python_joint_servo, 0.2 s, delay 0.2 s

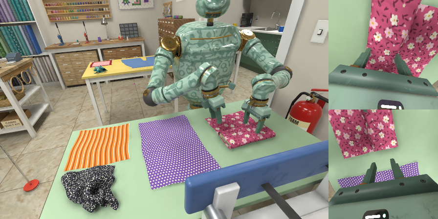R joints 55 31 -39 113 115 -135 18, 474 -141 928, 9 26 -96, 100 -1 9, 40. L joints 71 14 -69 87 105 -125 22, 496 39 859, 0 0 -100, -100 -4 0, 68. Torso joints 289. Base. Camera 995 -493 1338, -84 19 -51, 25 97 -5
right.servo_j([0.954, 0.548, -0.687, 1.967, 1.999, -2.361, 0.309])
right.gripper.move(0.040)
left.servo_j([1.234, 0.237, -1.211, 1.523, 1.835, -2.190, 0.391])
left.gripper.move(0.068)
torso.move(0.289)
base.move(0.000, 0.000, 0.000)

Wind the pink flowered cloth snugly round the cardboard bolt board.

right.servo_j([0.953, 0.547, -0.686, 1.967, 1.999, -2.361, 0.308])
left.servo_j([1.227, 0.236, -1.208, 1.517, 1.815, -2.181, 0.377])
